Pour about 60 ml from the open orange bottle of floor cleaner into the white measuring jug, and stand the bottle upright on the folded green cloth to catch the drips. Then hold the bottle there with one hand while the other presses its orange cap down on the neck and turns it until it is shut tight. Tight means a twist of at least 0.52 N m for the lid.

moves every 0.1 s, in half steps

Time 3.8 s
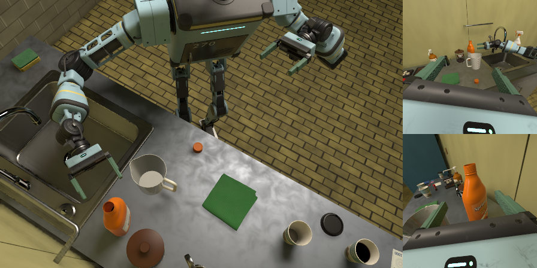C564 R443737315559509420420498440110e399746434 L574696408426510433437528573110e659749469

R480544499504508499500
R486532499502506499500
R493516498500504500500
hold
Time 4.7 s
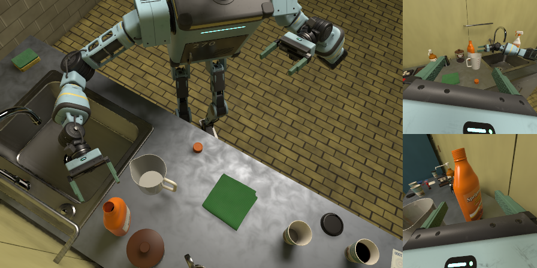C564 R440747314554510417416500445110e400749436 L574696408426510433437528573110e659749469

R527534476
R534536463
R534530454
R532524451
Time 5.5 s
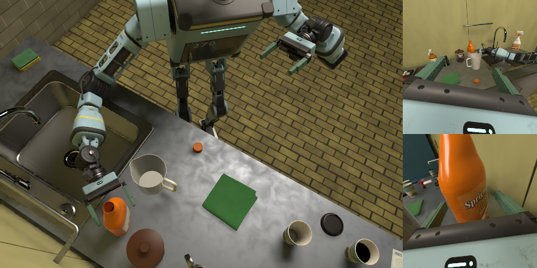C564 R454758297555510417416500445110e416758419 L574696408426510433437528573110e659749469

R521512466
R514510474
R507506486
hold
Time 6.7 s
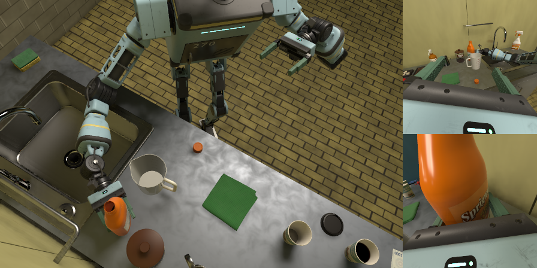C564 R457760291554510417416500445073e422758414 L574696408426510433437528573110e659749469

R500500500500500500490
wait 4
R500480500
R500458500
R498420501
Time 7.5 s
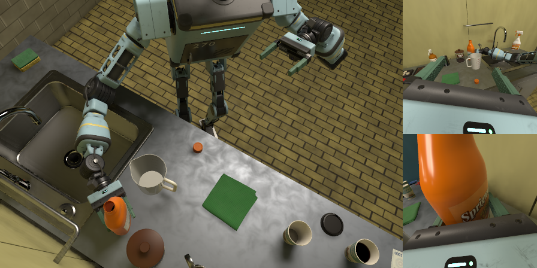C564 R457757291554511417416501445073e421756414 L574696408426510433437528573110e659749469

R501400504
R505388509502500499500
R510388515503498497500
R518394527503496495500e472452501
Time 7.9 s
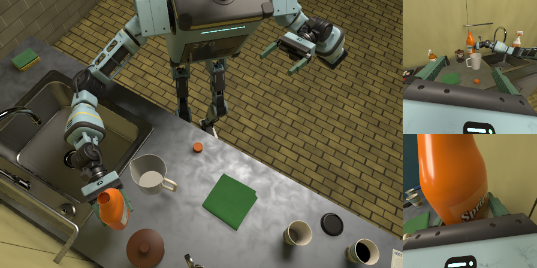C564 R458734293555511417417502445073e413744413 L574696408426510433437528573110e659749469

R529400539505494493500
R539410551508494491500
R546416561508494488500
R553428570509492486500
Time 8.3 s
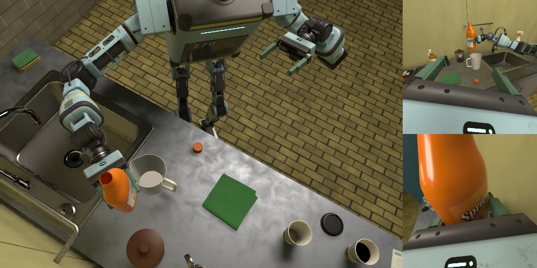C564 R466715303559512420419510442073e406734415 L574696408426510433437528573110e659749469

R557438575511490485500
R561450579512488484500
R564464585514488483500
R566486588515488484500
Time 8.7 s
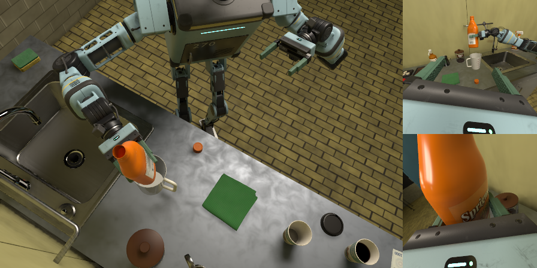C564 R479705321566513426426525438073e401729420 L574696408426510433437528573110e659749469

R566506588514488483500
R567528585512488484500
R563544581514490485500
R559558576514490485500
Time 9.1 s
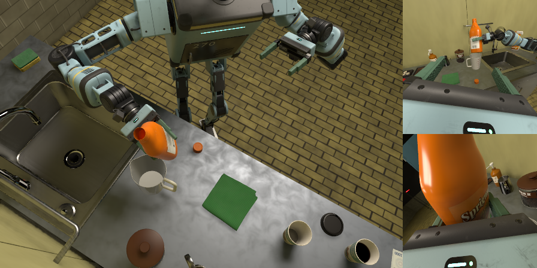C564 R492710340573512433435540435073e397728426 L574696408426510433437528573110e659749469

R552566572512490487500
R549574566511490488500
R546578561511492488500
R543584558511492488500
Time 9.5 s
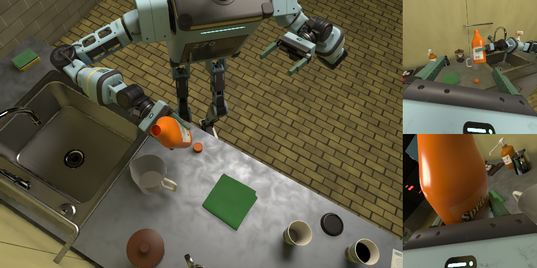C564 R503726355579510439443551435073e396735431 L574696408426510433437528573110e659749469

R539582554512492487500
R529562539521496482500e514556522
R517540522528498478500e509536516
R505520509530498476500e504518510
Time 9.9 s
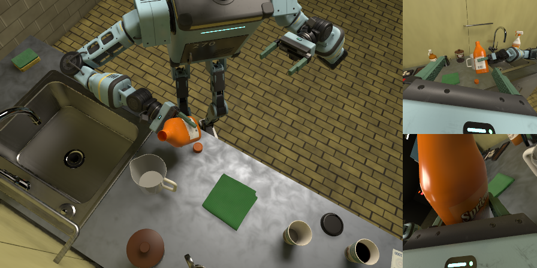C564 R509740363582508443453567442073e399748436 L574696408426510433437528573110e659749469

R500510500530500476500e501510507
R499502498527500476500
R499502498527500476500
R500500500528500478500
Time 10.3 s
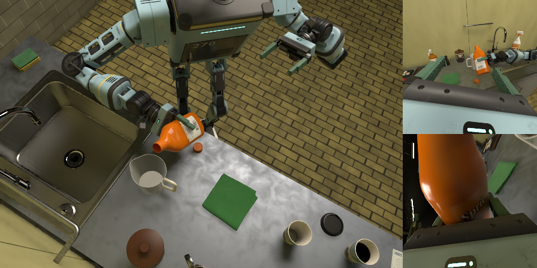C564 R508742363584506445467585459073e400750437 L574696408426510433437528573110e659749469

R500494500526500478500
R501494502520500483500
R500496503512500489500
R500496503506500495500
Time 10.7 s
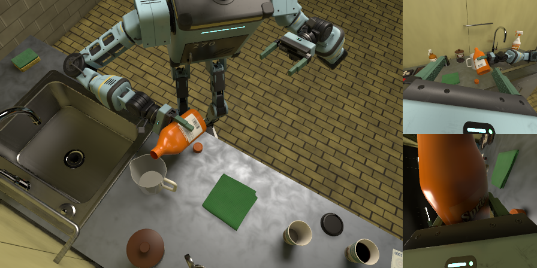C564 R509742363584504446477593472074e400752438 L574696408426510433437528573110e659749469

hold
hold
hold
R502492499509502492500
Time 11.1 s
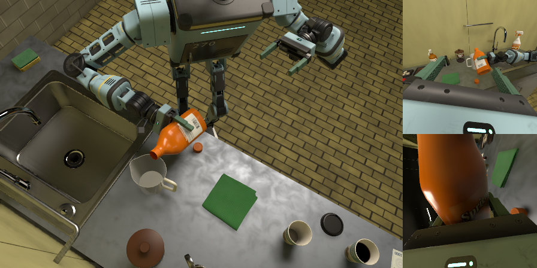C564 R508741363584504446478594473074e401752438 L574696408426510433437528573110e659749469

R502488499520502483500
R501482502523502480500
R501476502521500482500e507512499
R500474500521500482500e506506495
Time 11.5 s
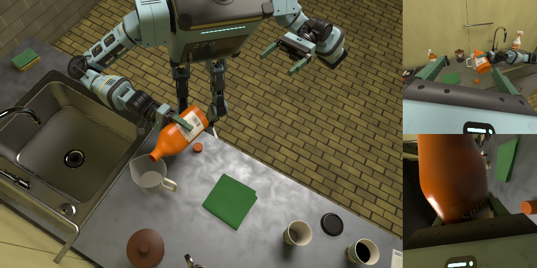C564 R509738363584502446491599488074e403756438 L574696408426510433437528573110e659749469

R499474498520500483500e507508496
R500482500512500489500e506508498
R500492500e502502499
hold
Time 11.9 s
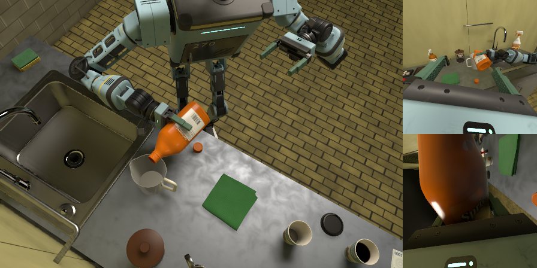C564 R509735363584501446498600499074e404758438 L574696408426510433437528573110e659749469

hold
hold
hold
hold
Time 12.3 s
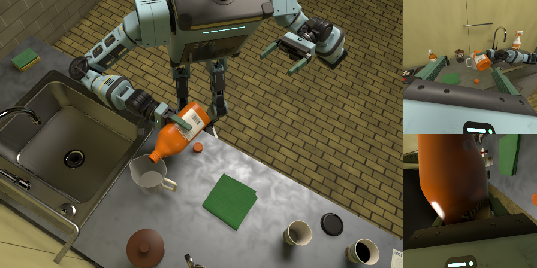C564 R509735363584500446498600498074e404758438 L574696408426510433437528573110e659749469

R500496500502500499500
R499494498503500497500
hold
hold
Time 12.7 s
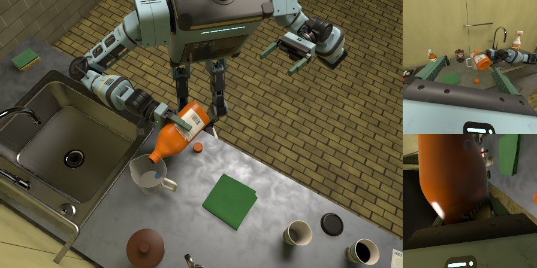C564 R508735363584500446499600500074e404758438 L574696408426510433437528573110e659749469

R500498503
hold
hold
hold
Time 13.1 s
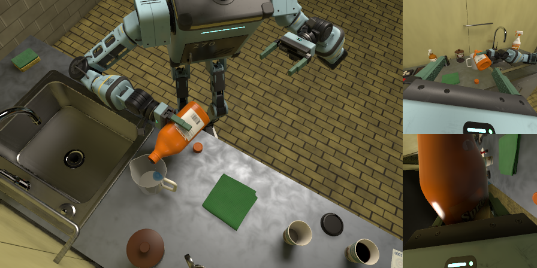C564 R508735363584500446500600500074e404758438 L574696408426510433437528573110e659749469

hold
hold
hold
hold
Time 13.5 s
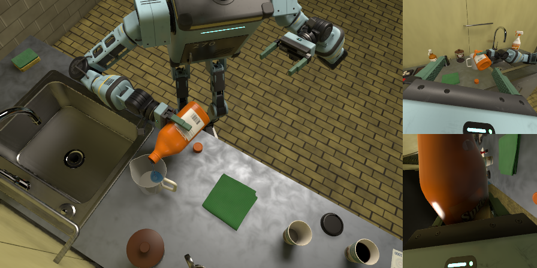C564 R508735363584500446500600500074e404758438 L574696408426510433437528573110e659749469

hold
hold
hold
hold
